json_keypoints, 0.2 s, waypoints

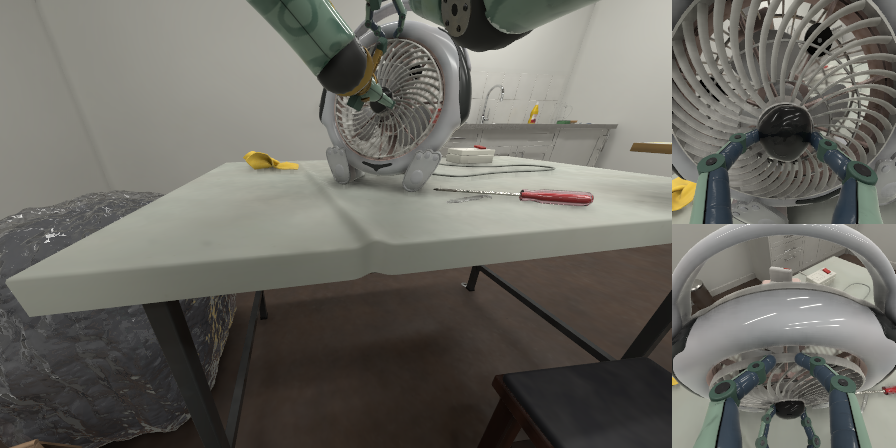R 634 -208 1039, 64 -50 -58, -60 -80 2, 14, tips 0 -12 96, 0 13 98. L 607 -189 927, 79 -60 -14, -60 -67 -44, 36, tips 0 25 96, 0 -22 96. Head -10 23. Camera 132 -17 876, 90 -17 -39, -18 -98 0
{"right": {"points": [556.9, -148.6, 1109.4, 644.3, -194.7, 1039.1, 623.7, -221.9, 1039.7], "thumb": [0.0, -11.6, 96.4], "index": [0.0, 13.5, 97.7]}, "left": {"points": [512.9, -116.4, 944.4, 590.5, -207.4, 915.2, 623.8, -169.7, 939.6], "thumb": [0.0, 24.9, 96.3], "index": [0.0, -21.9, 96.5]}, "head": [-0.181, 0.401]}

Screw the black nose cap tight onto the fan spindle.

{"right": {"points": [557.9, -148.6, 1107.8, 645.0, -194.5, 1037.0, 624.7, -221.4, 1037.6], "thumb": [0.0, -13.1, 96.9], "index": [0.0, 11.4, 97.6]}, "left": {"points": [512.0, -117.4, 944.2, 595.8, -200.5, 914.6, 617.7, -177.6, 940.0], "thumb": [0.0, 11.8, 93.5], "index": [0.0, 1.8, 88.6]}}
